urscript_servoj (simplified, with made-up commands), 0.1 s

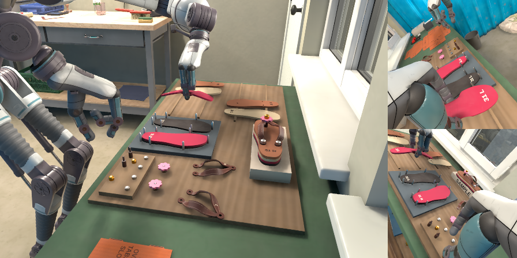R joints 80 93 -66 131 -105 41 -170, 533 -368 135, -1 0 -100, 85 53 -1, 12, tips 22 35 153, 23 81 155, 8 55 93. L joints 97 44 -78 108 91 -57 -29, 640 23 95, 0 -1 -100, -6 100 -1, 12, tips 22 -34 153, 24 -80 155, 9 -54 91. Torso joints 412. Base. Camera 880 -910 464, -21 86 -47, 97 23 0
right: servoj([1.3965, 1.6251, -1.1511, 2.2828, -1.8268, 0.7148, -2.9595])
right: rq_move(230)
right: set_thumb([0.022, 0.035, 0.153])
right: set_index([0.023, 0.081, 0.155])
right: set_middle([0.008, 0.055, 0.093])
left: servoj([1.6901, 0.7677, -1.3695, 1.8916, 1.5861, -0.9945, -0.5090])
left: rq_move(229)
left: set_thumb([0.022, -0.034, 0.153])
left: set_index([0.024, -0.080, 0.155])
left: set_middle([0.009, -0.054, 0.091])
set_torso([0.412])
set_base([0.000, 0.000, 0.0000])

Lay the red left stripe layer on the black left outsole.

right: servoj([1.3952, 1.6248, -1.1527, 2.2818, -1.8273, 0.7120, -2.9600])
right: rq_move(229)
right: set_thumb([0.022, 0.035, 0.154])
left: servoj([1.7033, 0.6639, -1.3844, 1.8504, 1.5406, -0.9949, -0.4441])
left: rq_move(231)
left: set_thumb([0.022, -0.035, 0.153])
left: set_index([0.024, -0.079, 0.154])
left: set_middle([0.008, -0.054, 0.091])
set_torso([0.413])
